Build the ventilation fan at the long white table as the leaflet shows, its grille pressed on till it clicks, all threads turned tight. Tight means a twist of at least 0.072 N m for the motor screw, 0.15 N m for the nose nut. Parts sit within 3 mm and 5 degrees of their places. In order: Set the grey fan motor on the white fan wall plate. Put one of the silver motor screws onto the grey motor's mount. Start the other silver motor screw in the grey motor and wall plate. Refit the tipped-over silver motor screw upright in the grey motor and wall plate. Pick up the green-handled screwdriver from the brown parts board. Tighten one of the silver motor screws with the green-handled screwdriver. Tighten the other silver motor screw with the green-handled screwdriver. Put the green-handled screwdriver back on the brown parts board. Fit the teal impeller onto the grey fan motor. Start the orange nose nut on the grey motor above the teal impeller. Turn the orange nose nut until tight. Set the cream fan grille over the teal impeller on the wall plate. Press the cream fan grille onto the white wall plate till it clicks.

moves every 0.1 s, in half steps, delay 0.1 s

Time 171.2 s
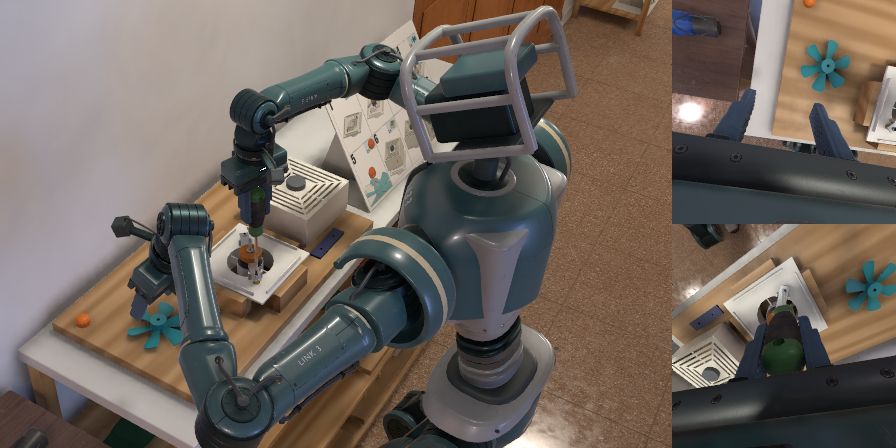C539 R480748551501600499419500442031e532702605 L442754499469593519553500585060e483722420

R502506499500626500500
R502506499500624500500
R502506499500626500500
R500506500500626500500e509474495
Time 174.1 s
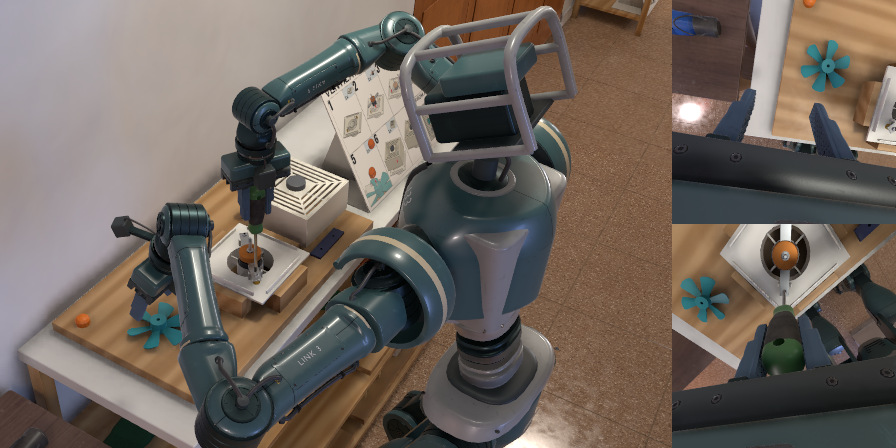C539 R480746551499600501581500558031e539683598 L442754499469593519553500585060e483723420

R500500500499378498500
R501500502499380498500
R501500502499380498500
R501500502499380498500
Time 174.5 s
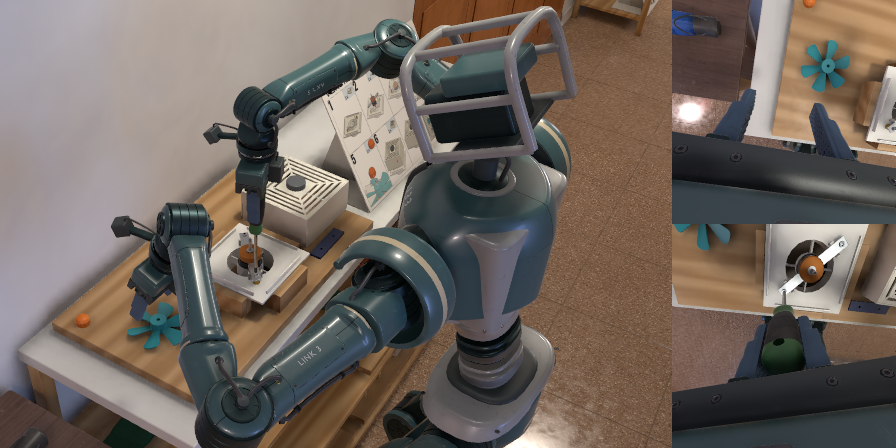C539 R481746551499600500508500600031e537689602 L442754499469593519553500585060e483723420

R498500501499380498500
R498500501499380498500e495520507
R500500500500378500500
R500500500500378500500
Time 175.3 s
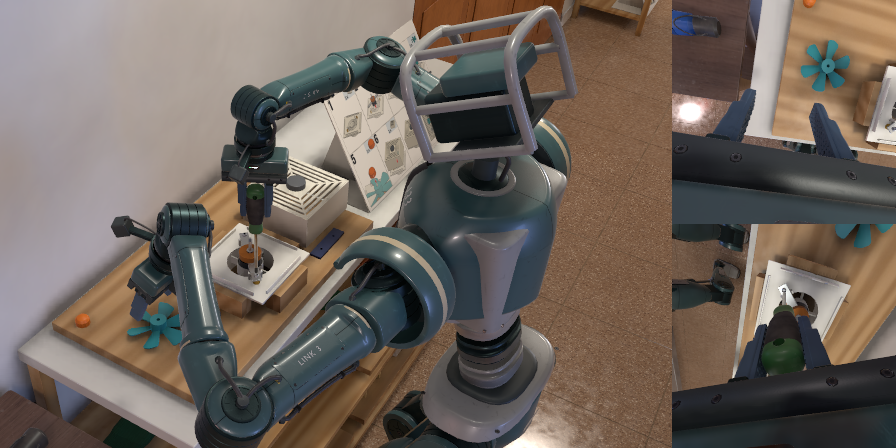C539 R480746552501600499400501491031e533699605 L442754499469593519553500585060e483722420

R499500498499378498500
R497500499500380500500
R499502498500380500500
R499504498499386498500
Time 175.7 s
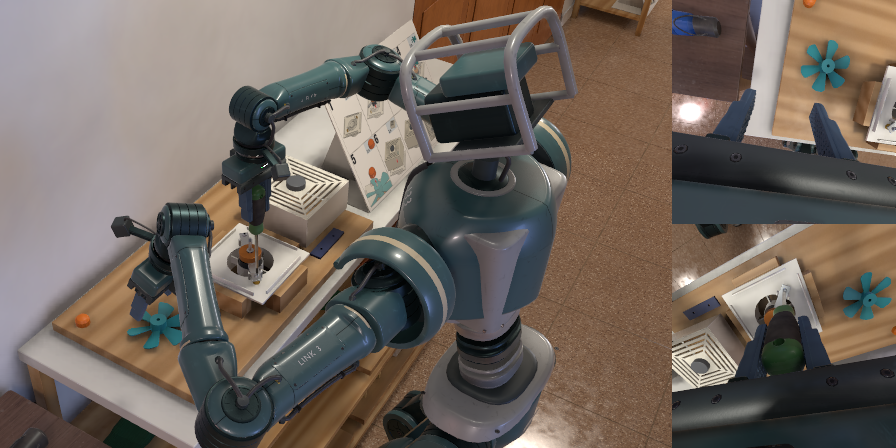C539 R480746552501600500442501418031e532703604 L442754499469593519553500585060e483722420

R499508498499426498500
R500512500500480500500
R501510502501544502500
R502506503500594500500e505488504
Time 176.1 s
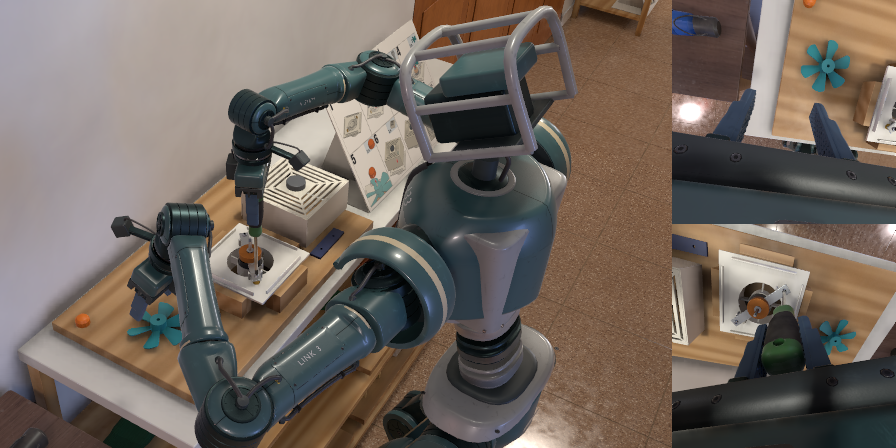C539 R480748551501600500491500400031e531705604 L442754499469593519553500585060e483722420

R501506502502620499500
R501506502502626499500
R503506501502626499500
R503506501500624500500
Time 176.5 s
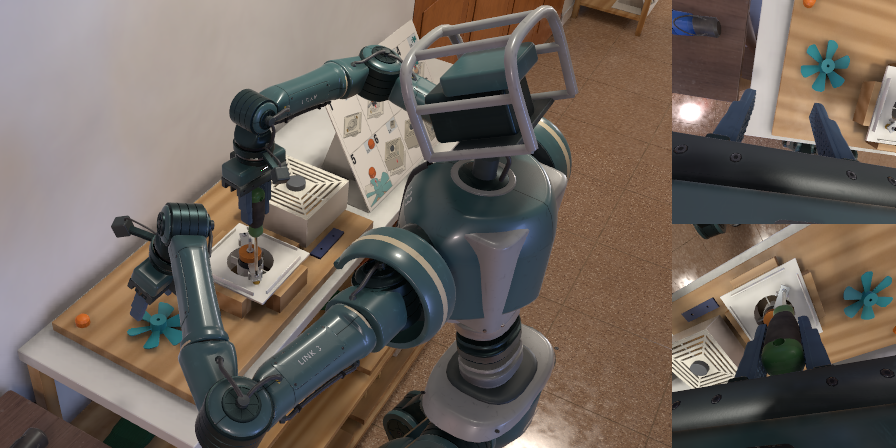C539 R480748551501600499425500434031e532702605 L442754499469593519553500585060e483722420

R503506501500624500500
R502506499500624500500e509476499
R502506499500624500500
R501506497501626502500
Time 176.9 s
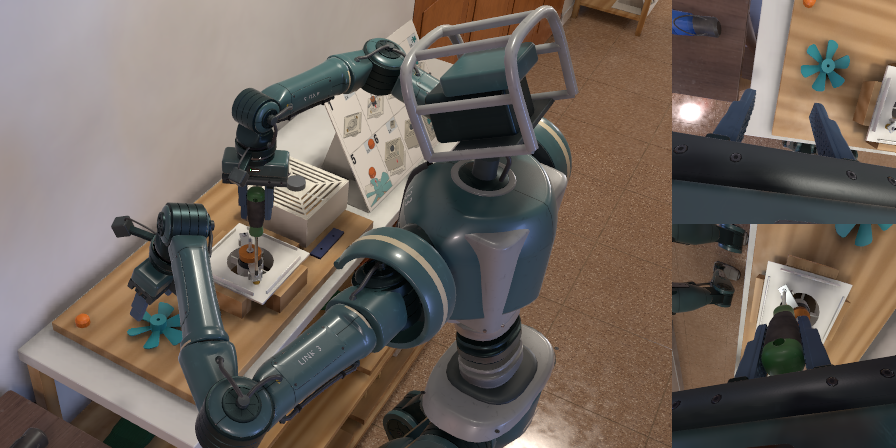C539 R481748552500600498401500515031e534699605 L442754499469593519553500585060e483722420

R499506498501626502500
R499506498500626500500
R499506498501626502500
R499506498501624502500
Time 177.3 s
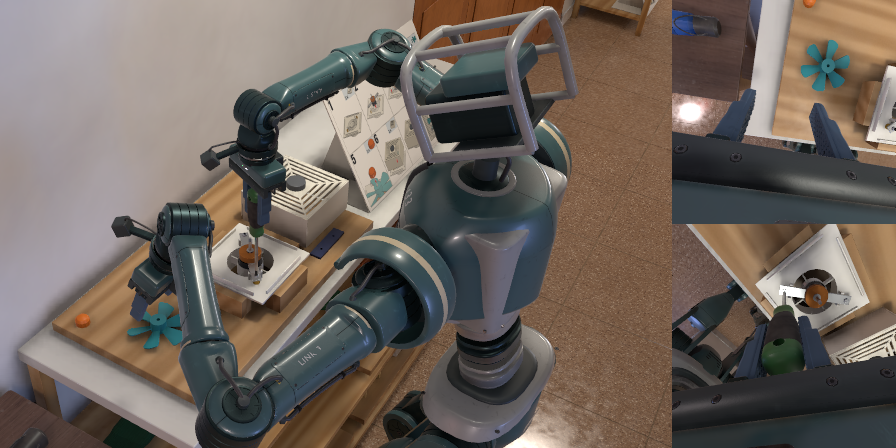C539 R481748551500600499449501586031e535694604 L442754499469593519553500585060e483723420

R497506499501626502500
R497506499501626502500e509470483
R497506499501626502500
R496506500503624501500
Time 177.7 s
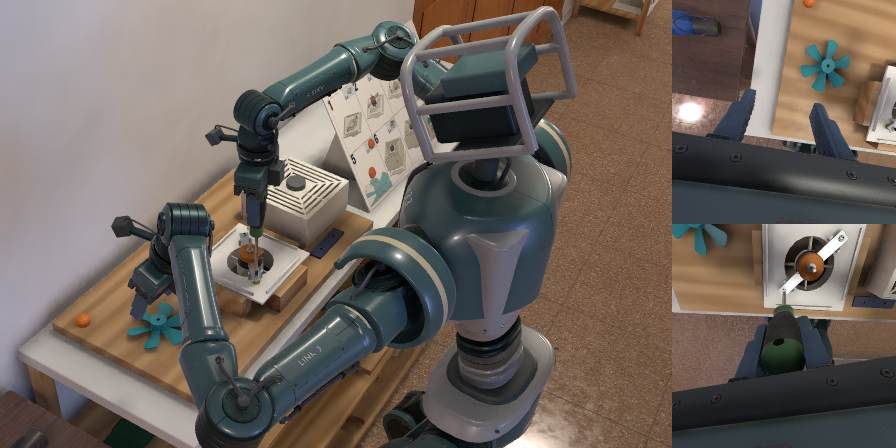C539 R481748551499600499535501594031e537689601 L442754499469593519553500585060e483723420

R496506500503626501500
R497506502504626502500
R498506504504626502500
R498506504504618502500
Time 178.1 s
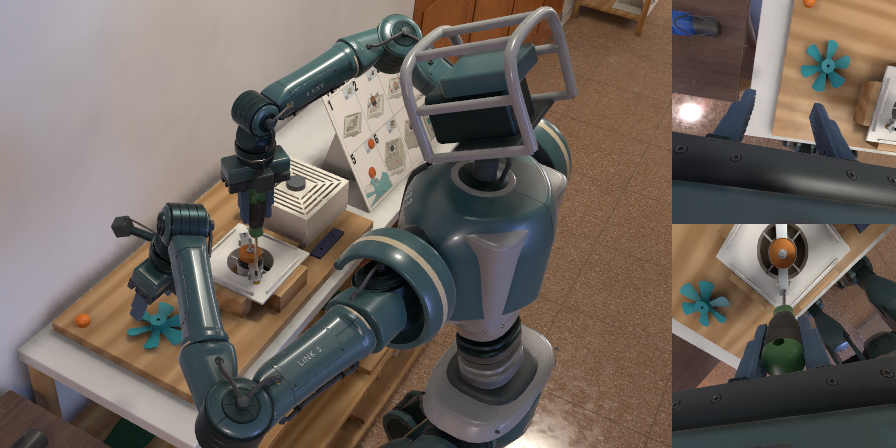C539 R480748550500600500594500533031e538683597 L442754499469593519553500585060e483723420

R498506504503576501500
R498506504503532501500
hold
hold
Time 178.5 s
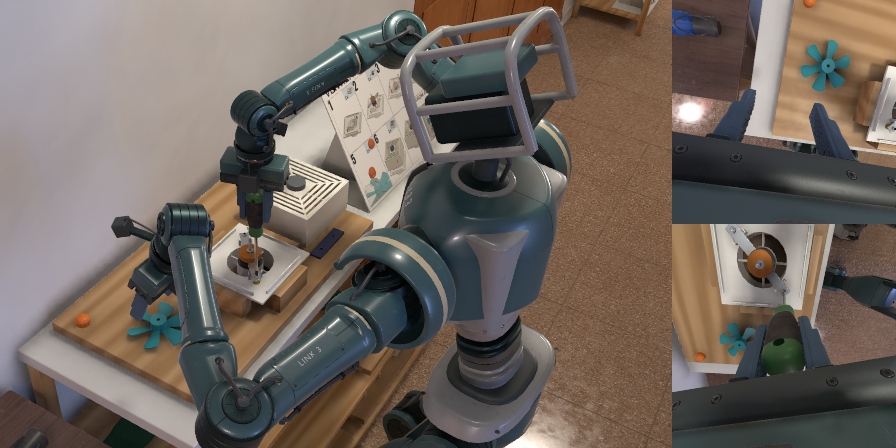C539 R480748550500600500598500478031e539680594 L442754499469593519553500585060e483723420

R499496503503490501500
R499490503503474501500
R499490503503438501500
R502496499500404500500
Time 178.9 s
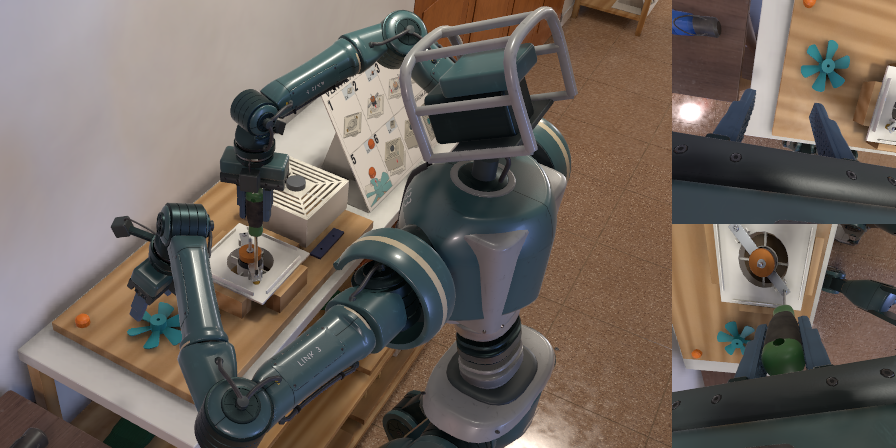C539 R480747551500600501600500491031e539681595 L442754499469593519553500585060e483723420

R502498499499384498500
R502500499499380498500
R502500499500380500500e495520519
R503500501498380501500
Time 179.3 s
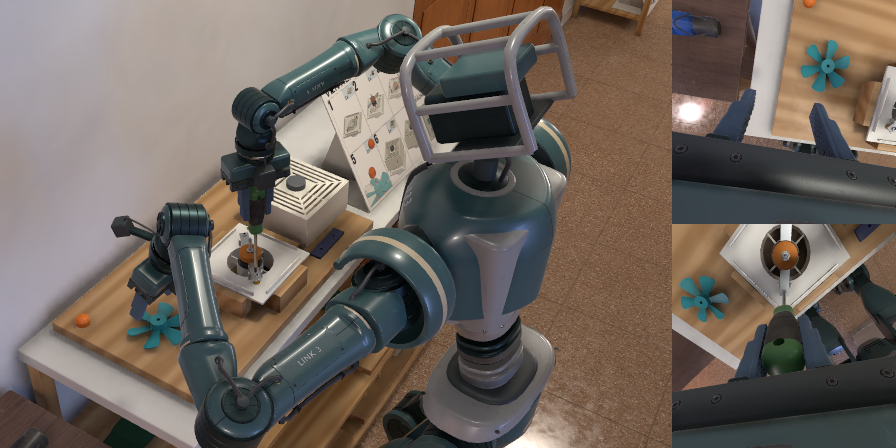C539 R480747551499600501581500558031e538685599 L442754499469593519553500585060e483723420

R501500502497380499500
R501500502499380498500
R500500500500380500500
R500500500500378500500
